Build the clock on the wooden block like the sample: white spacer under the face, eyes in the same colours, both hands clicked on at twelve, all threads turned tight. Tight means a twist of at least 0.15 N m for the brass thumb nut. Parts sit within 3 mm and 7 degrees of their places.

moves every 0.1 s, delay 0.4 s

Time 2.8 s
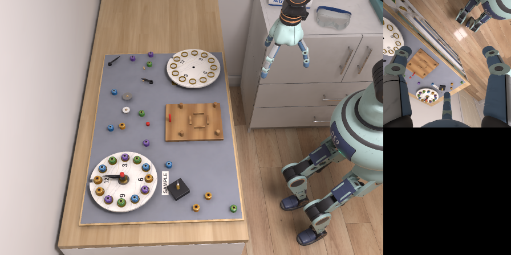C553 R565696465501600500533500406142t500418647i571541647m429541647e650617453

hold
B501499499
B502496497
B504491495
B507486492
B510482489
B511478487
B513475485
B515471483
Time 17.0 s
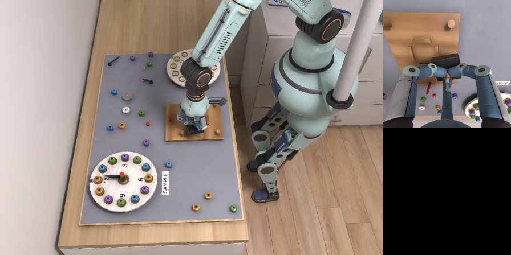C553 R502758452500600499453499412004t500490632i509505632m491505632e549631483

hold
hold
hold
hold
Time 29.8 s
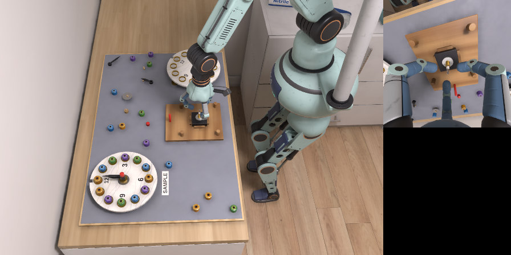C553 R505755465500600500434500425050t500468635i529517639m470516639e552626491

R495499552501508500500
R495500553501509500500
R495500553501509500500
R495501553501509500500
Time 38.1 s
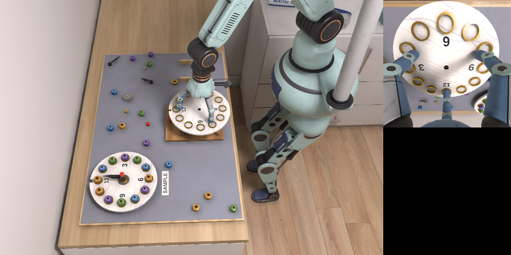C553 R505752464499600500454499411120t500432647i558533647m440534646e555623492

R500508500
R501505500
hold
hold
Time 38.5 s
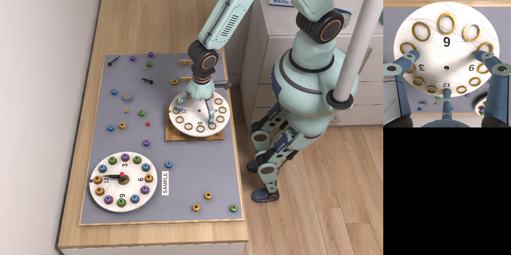C553 R506754464499600500454499411120t500433647i557534647m439534646e554624492

hold
R500503500
R500507500t500520500m534485499
R500509500
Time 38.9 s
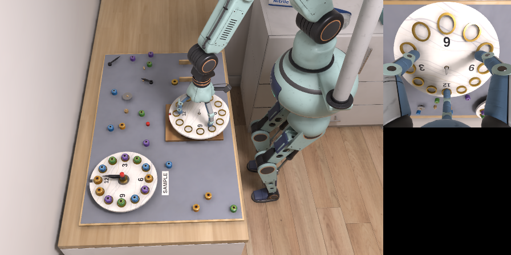C553 R506757464499600500454499411120t500433647i557534647m439535646e552626491

R500509500
R500505500
Ri472481499m527483499
Ri475476499m505493500
hold
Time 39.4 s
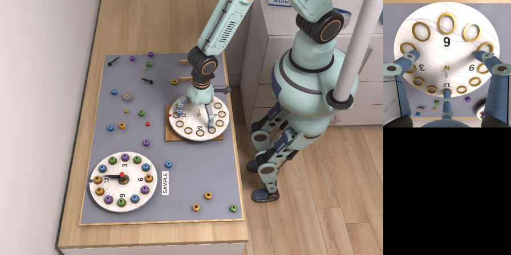C553 R506760464499600500454499411120t500433647i558534647m440535646e551627490

R499503500t500513501i481482500m499500500
R499503501t500505501i494495501m500501500
Rt500499500i501502500m500502500
Rt500496500i503503500m498503500
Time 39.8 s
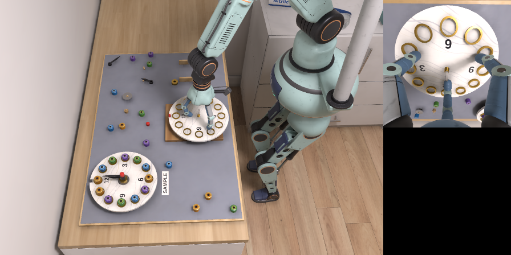C553 R506761464500600500455500411094t500435647i554538647m470518646e550628490

Rt500494500i504504500m495504500
Rt500483499i515506499m474515501
Rt500481498i517505499m469517501
Rt500482497i515503498m474514500
Rt500485496i502497500m486507498
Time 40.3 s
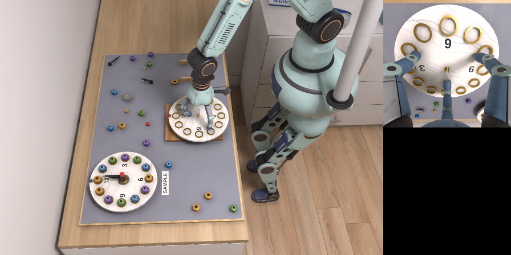C553 R506761464500600500454500411095t500435647i555538647m470519646e550628490

Ri494494501m489505498
R500502502t500496498i492494501m489504497
R499496500t500507501i492495501m488503497
R499491500t500510502i493495502m487503497
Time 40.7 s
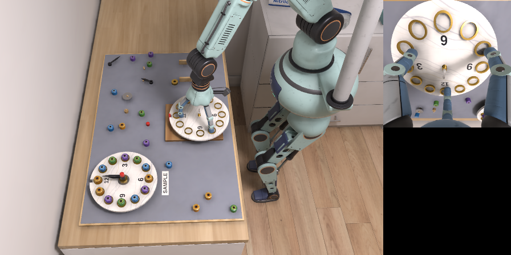C553 R505761463499600501454500411131t500428649i573544646m445533649e550628489

R499484500i497498500m488503496
R500480501i500499500m499500499
R500480500i501501500m504499501
R500484500
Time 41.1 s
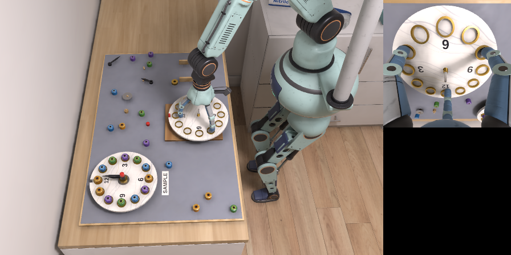C553 R506761464499600500454499411137t500417645i567539646m440536648e550628490

R500491500
R500497500
hold
Rm501500500
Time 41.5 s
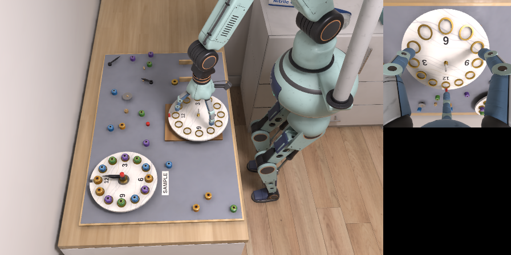C553 R506753464499600500454499411136t500425647i564537646m432538645e554624492

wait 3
R493500503t500511500i490494500m511494500
R484500506500499500500
R473500511t500510500i490494500m510494500
R464500515500498500500t500506500i490494500m510494500
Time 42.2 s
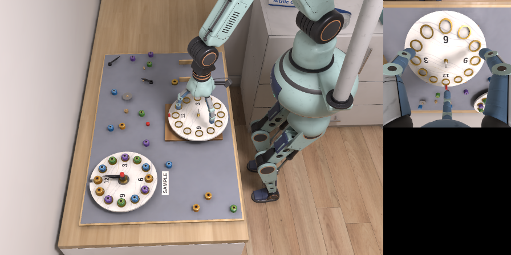C553 R505751464499600500454499411134t500425647i565538647m435538646e556622493

R458500518500498500500t500504500i490494500m511494500
R455501519500498500500t500504500i490494500m511494500
R453501520500498500500t500506500i490494500m510494500
R454500519501498500500t500508500i490494498m510494496
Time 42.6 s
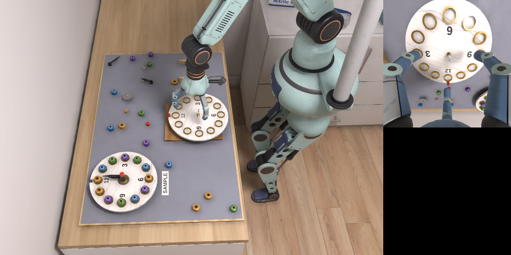C553 R499750466499600500455499411112t500436647i556532647m445532646e552625494

R454500519501498501500t500509499i490494494m510494492
R454500519500498501500t500509499i490494490m512493487
R453500520500498501500t500509500i489494488m510494490
R454501520500498500500t500512494i491495491m504497494
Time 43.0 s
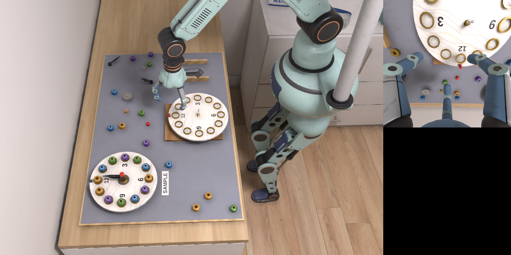C553 R480751475500600499458499409090t500441647i544526647m457525646e542632497

R455504519500498500500t500512491i497498495m503498498
R455508518500498501500t500512488i498499499
R460515516501498501500t500510492
R467520513t500505500i494497498m505497498
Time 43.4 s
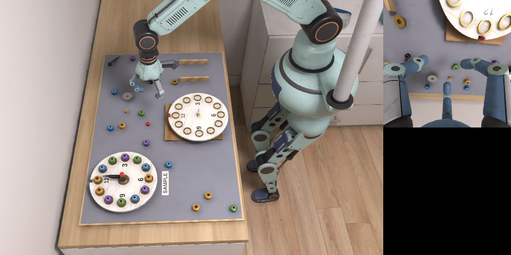C553 R459750483500600500461500408061t500452646i530518637m472517635e532643500

R480520508500499501500t500496504i499499500m501500500
R491517503t500499499
R497509501t500502496i502501501
R499504500i496498498m504498498
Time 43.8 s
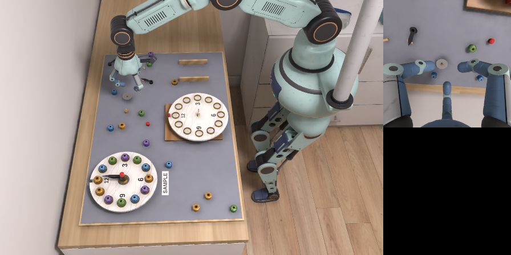C553 R440754491501600500464501407045t500468635i526515633m474515633e520662503

Rt500507496i490494494m510494494
Rt500503498i498499499m502499499
Rt500500499i504503502m496502502
Rt500498501
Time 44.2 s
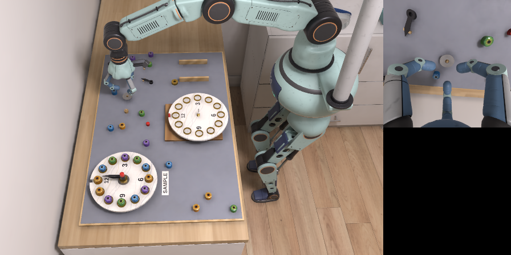C553 R435761494501600500465500406043t500468635i524514633m476514633e517673504

hold
Ri502501501
hold
R501505500
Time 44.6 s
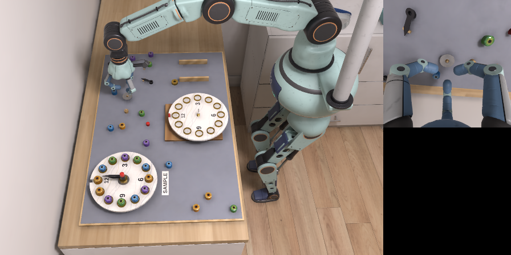C553 R435761493500600500464500407034t500473632i520512631m480512631e517673504

R501512500
R501519500
R500522500
R501520500
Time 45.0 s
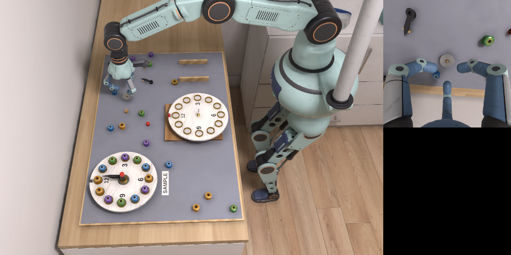C553 R435762493500600500464500407041t500471633i525515633m476514633e517673504

R501515500
R501508500
hold
hold
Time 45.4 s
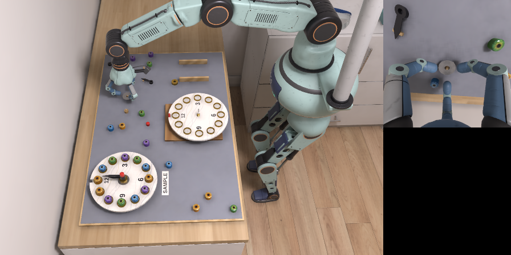C553 R435770493500600500464500407041t500471633i525515633m475514633e516676504

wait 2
Rt500506500i496497500m504497500
hold
Ri495497500m504497500
Rt500503500i495497500m505498500
Rt500503500i495497500m505498500
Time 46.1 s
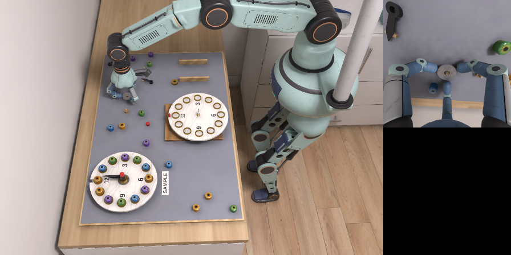C553 R435773493500600500464500407041t500471633i525515633m475514633e515678504

Rt500499499i498499499m502499499
Rt500501498i495498497m504498497
Rt500503497i492496495m507496495
R500499500t500505497i492496495m508496495
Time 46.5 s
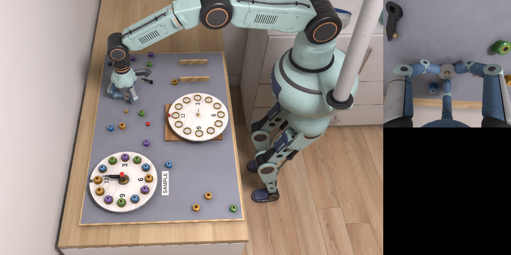C553 R435773493500600500464500407031t500477633i521512633m479512633e515678504

R500496500
R499491500
R500487500
R501482499
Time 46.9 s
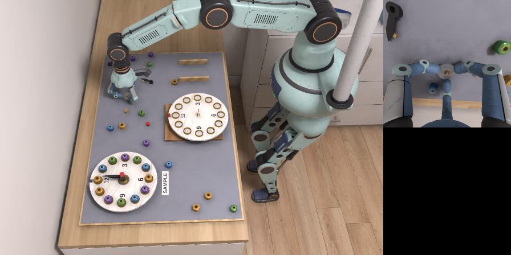C553 R435773493500600500464500407031t500476633i520511633m480511633e515678504

R502477499
R509472496500498500500
R519467492500496500500
R529469488500494500500
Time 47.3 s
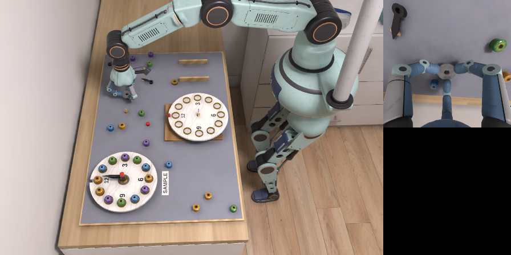C553 R435769493500600500464500407031t500476632i520511633m480511633e516676504

R539477484500492499500
R544488482500490499500
R546495481500490499500
R547498481500490499500
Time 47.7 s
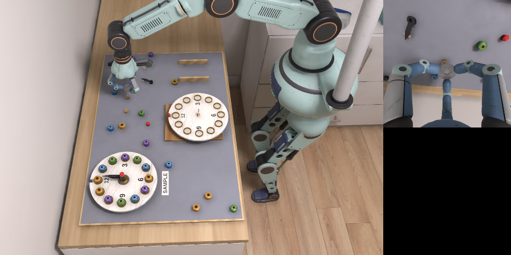C553 R439757492500600500467500406031t500476632i520511633m480511633e520664503

R547499481500490499500
R546500481500490500500
R546500481500490500500t500504498i492495495m507495495
R546500481500490499500
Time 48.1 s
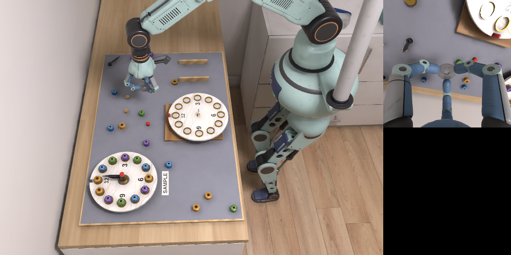C553 R458751484500600500480500402031t500476632i520511633m480511633e531644500

R546500481500490499500
R545501482500490499500
R543502483500491499500
R534504486500493499500
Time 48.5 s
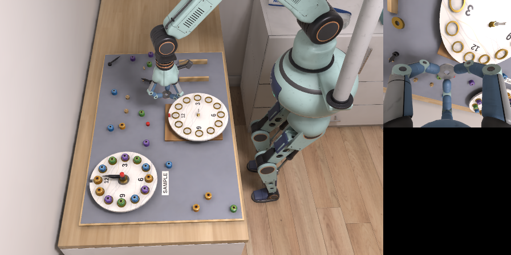C553 R478751476499600500496500400031t500476632i520511633m480511633e542632497

R523506490500495499500
R512506495500497499500
R504502498
hold
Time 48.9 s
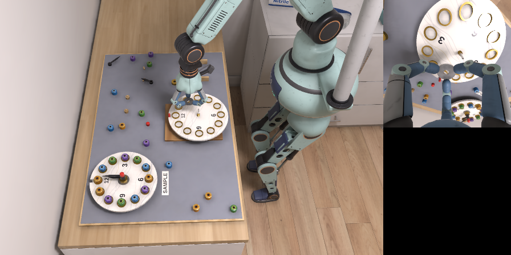C553 R498751468500600500511500401031t500475633i520511633m479510633e551625494

R500500500
hold
hold
hold
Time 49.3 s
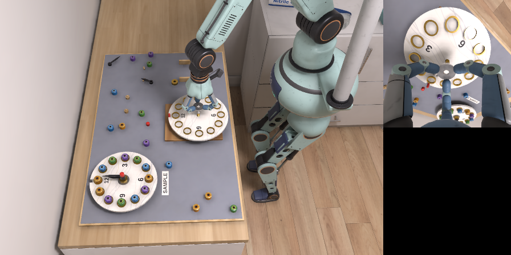C553 R504753465500600500516500401031t500475633i520511633m479510633e554624492

R500504499
R501508498
R501510499
R500511500
R500511500
R500511500
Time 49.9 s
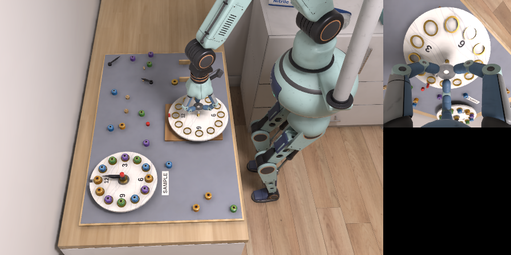C553 R504754465500600500516500401031t500475633i520511633m479510633e553625492

R500512500
R500512500
R500512500i493495495
R500510500
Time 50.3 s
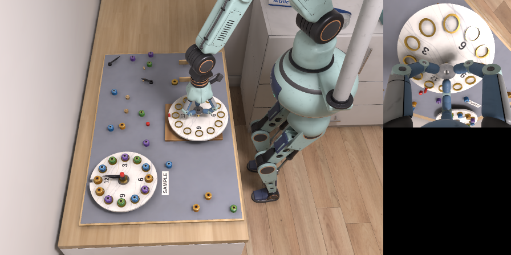C553 R505758464501600500516500401031t500475633i520511633m479510633e551627490

R500506500
hold
hold
Rt500503499i497498498m503498498
